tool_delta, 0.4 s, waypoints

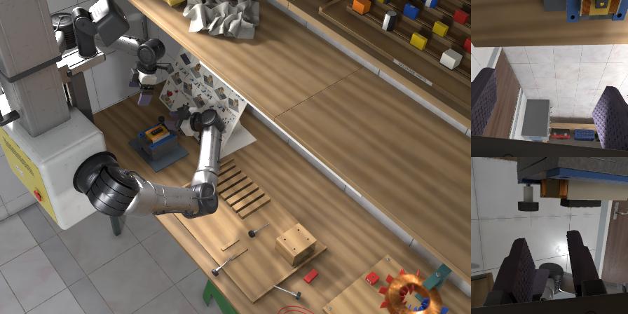R -185 1399 1425, -86 35 39, -33 20 -92, 34. L -296 1292 1451, -31 94 -14, 41 0 -91, 94. Base. Camera 1544, 3 74 67, 100 -3 0

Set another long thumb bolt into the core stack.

R518551453500539467510 L500500500 B500500500
